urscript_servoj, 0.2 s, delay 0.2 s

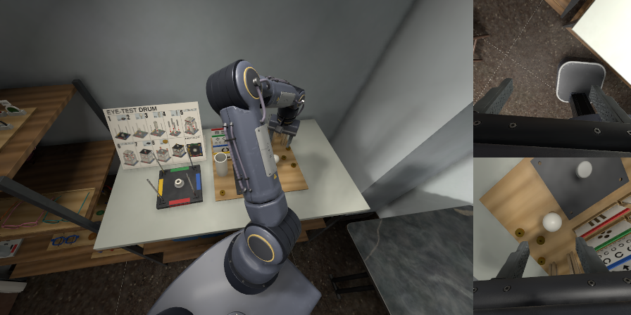R joints -6 39 -87 97 38 62 159, 297 -546 1030, -1 -1 -100, 90 43 -1, 66. L joints 5 9 -1 90 -20 79 -2, 423 331 1173, 0 0 -100, 0 -100 0, 110. Torso joints 594. Base. Head -42 52. Camera 28 -51 1601, 46 -41 -79, -67 -74 0
servoj([-0.1106, 0.6832, -1.5117, 1.6955, 0.6549, 1.0832, 2.7832]) # right
rq_move(102) # right
servoj([0.0791, 0.1655, -0.0213, 1.5716, -0.3504, 1.3804, -0.0373]) # left
rq_move(0) # left
set_torso([0.594])
set_base([0.000, 0.000, 0.0000])
set_head([-0.7365, 0.9070])

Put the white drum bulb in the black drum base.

servoj([-0.0566, 0.7118, -1.4484, 1.7179, 0.6960, 1.0263, 2.7567]) # right
set_base([0.000, 0.000, 0.0006])
